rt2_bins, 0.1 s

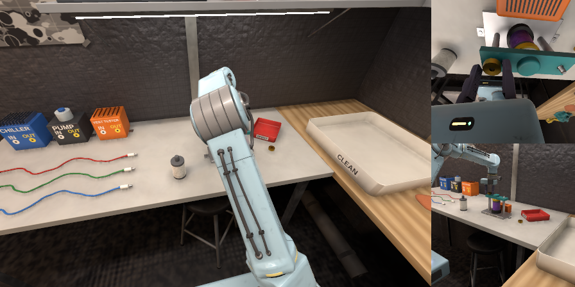R 636 12 985, 0 1 -100, 28 -96 -1, 38. Base. Head -12 40. Camera 23 167 1425, 75 -16 -64, -21 -98 0

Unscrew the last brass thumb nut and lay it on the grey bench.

0 124 128 127 128 129 82 121 128 128 128 128 128
